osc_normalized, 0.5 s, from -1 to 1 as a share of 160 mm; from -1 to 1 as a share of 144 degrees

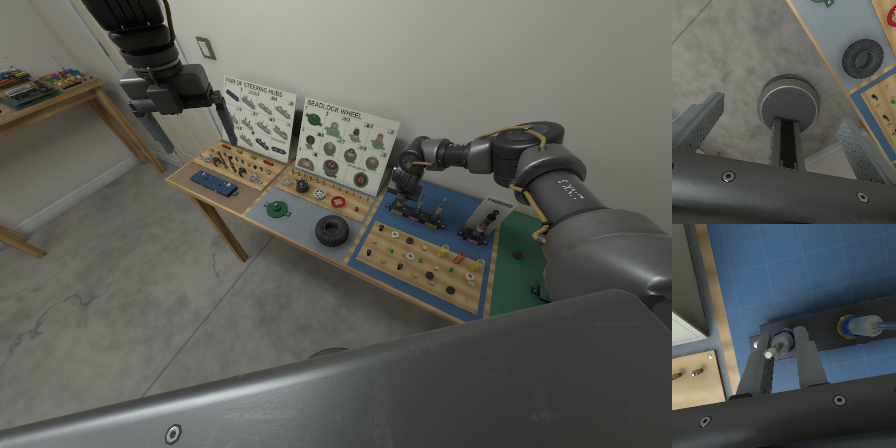R 647 -383 71, 34 -28 -90, -64 -77 0, 21. L 550 169 460, 0 0 -100, 0 -100 0, 110. Base. Camera 121 -14 722, 57 -11 -81, -20 -98 0

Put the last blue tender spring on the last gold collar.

[-0.001, 0.000, -0.050, 0.000, 0.000, 0.000, 0.80, 0.000, 0.000, 0.000, 0.000, 0.000, 0.000, -1.00, 0.000, 0.000, 0.000]
